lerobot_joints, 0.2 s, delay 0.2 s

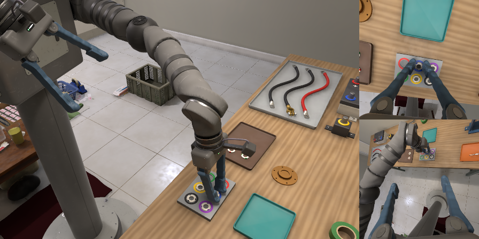R joints 78 58 -35 143 -126 119 45, 390 -178 333, 50 35 -79, 5 -93 -38, 124. L joints 86 -17 -108 30 -107 82 11, 674 -123 27, 19 -5 -98, -24 -97 0, 20. Camera 754 -587 613, -29 74 -60, 94 35 -1
{"right_j1.pos": 78.0, "right_j2.pos": 58.5, "right_j3.pos": -35.1, "right_j4.pos": 143.3, "right_j5.pos": -125.8, "right_j6.pos": 118.7, "right_j7.pos": 44.5, "right_grip.pos": 100, "left_j1.pos": 85.8, "left_j2.pos": -17.2, "left_j3.pos": -107.5, "left_j4.pos": 29.7, "left_j5.pos": -107.5, "left_j6.pos": 82.0, "left_j7.pos": 10.8, "left_grip.pos": 16}

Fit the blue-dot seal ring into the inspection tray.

{"right_j1.pos": 78.0, "right_j2.pos": 58.5, "right_j3.pos": -35.1, "right_j4.pos": 143.3, "right_j5.pos": -125.8, "right_j6.pos": 118.7, "right_j7.pos": 44.5, "right_grip.pos": 100, "left_j1.pos": 85.8, "left_j2.pos": -17.2, "left_j3.pos": -107.5, "left_j4.pos": 29.7, "left_j5.pos": -107.5, "left_j6.pos": 82.0, "left_j7.pos": 10.9, "left_grip.pos": 21}
